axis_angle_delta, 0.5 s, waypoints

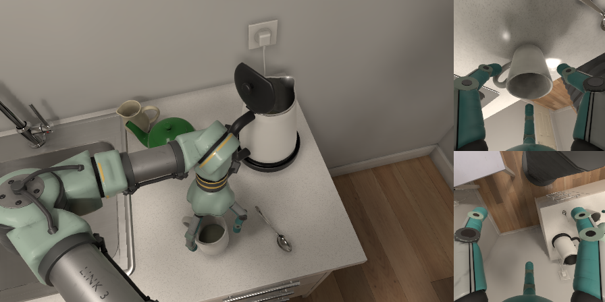R 383 16 469, 0 0 -100, 0 100 0, 142, tips 0 -82 147, 71 41 147, -71 41 147. L 266 456 95, -28 -3 -96, 48 -87 -11, 102, tips 0 59 146, 51 -30 147, -51 -29 147. Camera 112 255 790, 41 33 -85, 54 -84 -7

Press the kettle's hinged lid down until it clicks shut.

right position: 0.0 0.0 0.0; rotation: 0.68 -0.73 0.05 0.1
left position: 5.7 0.2 10.7; rotation: 0.18 -0.88 -0.44 10.4; gripper: 10.3; thumb: 0.0 0.1 0.0; index: 0.0 0.0 0.0; middle: -0.1 -0.1 0.0
